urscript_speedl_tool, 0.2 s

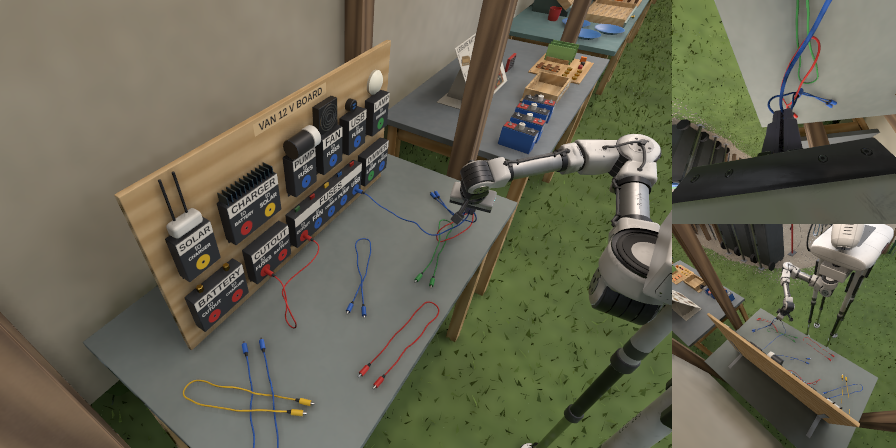R 380 801 911, 21 87 45, -91 0 42, 2. Base. Camera 946, -1 68 73, 100 1 0

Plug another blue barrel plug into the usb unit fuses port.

speedl(in_tool([-0.073, 0.040, -0.153, 0.00, 0.00, -0.04]), a=5)
rq_move(255)
set_base([0.000, 0.000, 0.00])
